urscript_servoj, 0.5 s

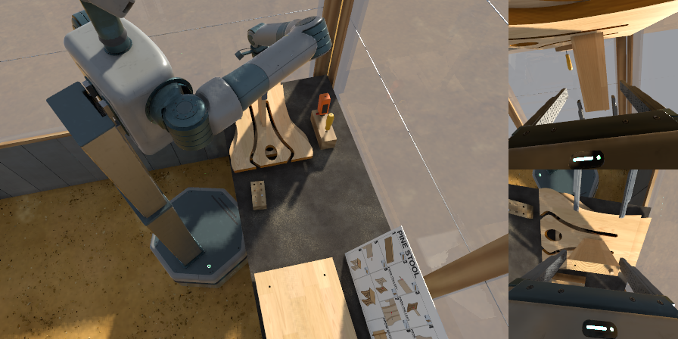R joints 91 2 -123 90 92 -58 -63, 548 54 995, -1 -1 -100, 50 86 -1, 128. L joints -4 36 -60 94 62 41 142, 444 115 893, 87 -50 2, 50 87 -1, 128. Torso joints 931. Base. Camera -110 -730 2099, 29 39 -88, 75 -66 -5
servoj([1.5914, 0.0359, -2.1445, 1.5709, 1.5980, -1.0048, -1.0954]) # right
rq_move(0) # right
servoj([-0.0659, 0.6358, -1.0534, 1.6328, 1.0763, 0.7151, 2.4772]) # left
rq_move(0) # left
set_torso([0.931])
set_base([0.000, 0.000, 0.0000])

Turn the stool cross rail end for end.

servoj([1.5684, 0.0326, -2.1536, 1.5563, 1.5772, -0.9931, -1.0934]) # right
servoj([-0.1078, 0.6750, -1.0658, 1.6521, 1.0488, 0.7672, 2.4961]) # left
set_base([0.000, 0.000, 0.0002])
